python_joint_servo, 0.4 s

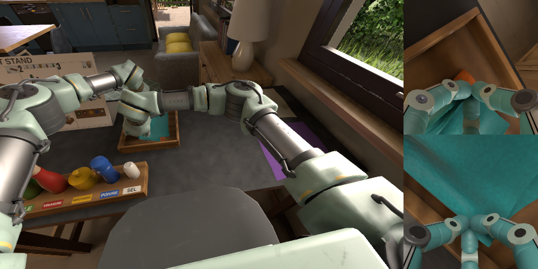R joints 86 -2 -90 87 -147 86 73, 551 170 45, 45 28 -85, -89 15 -42, 2, tips 0 -10 147, 8 3 146, -8 3 146. L joints 94 17 -106 57 -126 69 28, 764 165 43, 55 8 -83, 84 -7 54, 2, tips 0 9 146, 8 -3 146, -9 -4 147. Torso joints 251. Base. Head -10 48. Camera 105 -13 484, 65 -12 -75, -17 -98 0
right.servo_j([1.505, -0.033, -1.576, 1.517, -2.564, 1.506, 1.274])
right.gripper.move(0.002)
right.move_thumb(0.000, -0.010, 0.147)
right.move_index(0.008, 0.003, 0.146)
right.move_middle(-0.008, 0.003, 0.146)
left.servo_j([1.632, 0.294, -1.849, 1.000, -2.207, 1.198, 0.496])
left.gripper.move(0.002)
left.move_thumb(0.000, 0.009, 0.146)
left.move_index(0.008, -0.003, 0.146)
left.move_middle(-0.009, -0.004, 0.147)
torso.move(0.251)
base.move(0.000, 0.000, 0.000)
head.move(-0.174, 0.839)

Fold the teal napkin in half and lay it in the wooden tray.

right.servo_j([1.495, -0.053, -1.575, 1.493, -2.570, 1.496, 1.278])
right.gripper.move(0.000)
right.move_thumb(0.000, -0.009, 0.146)
right.move_index(0.004, 0.002, 0.144)
right.move_middle(-0.004, 0.002, 0.144)
left.servo_j([1.629, 0.309, -1.856, 1.008, -2.215, 1.193, 0.493])
left.gripper.move(0.000)
left.move_thumb(0.000, 0.007, 0.145)
left.move_index(0.004, -0.002, 0.144)
left.move_middle(-0.004, -0.003, 0.144)
head.move(-0.176, 0.839)
